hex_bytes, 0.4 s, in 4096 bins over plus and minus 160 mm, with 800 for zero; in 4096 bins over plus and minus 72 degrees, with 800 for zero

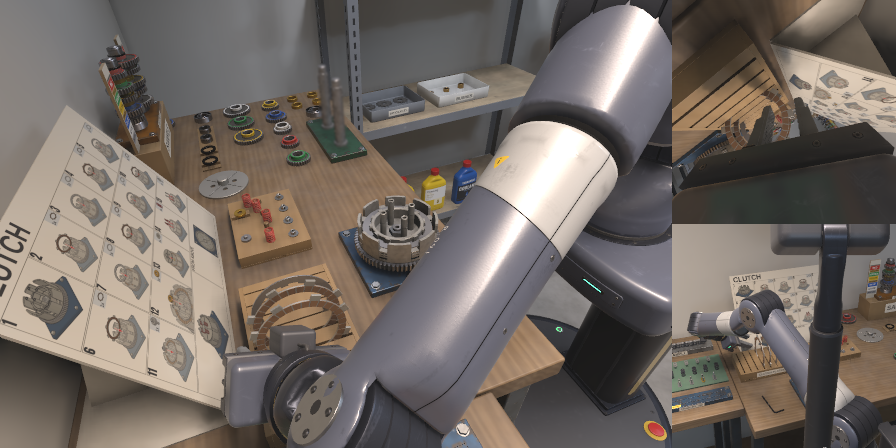R -110 374 244, -47 59 65, -88 -38 -29, 32. Base. Camera 1344, -5 63 78, 100 8 0

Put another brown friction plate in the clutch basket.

77A7FA8AD800800800C14800800800
